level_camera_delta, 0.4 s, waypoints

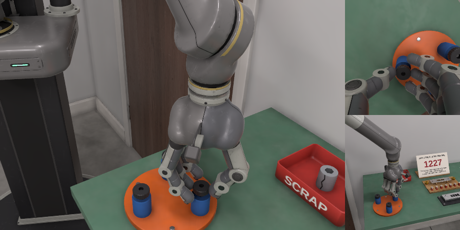R 54 438 443, 0 100 0, -94 0 33, 26, tips 0 -24 176, 30 16 176, 0 25 178, -30 17 177. Base. Camera 1315, 0 56 83, 100 -1 0

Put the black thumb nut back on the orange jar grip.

R499501501500434500511t500493500i500510501m500505500r500510501 B500500500
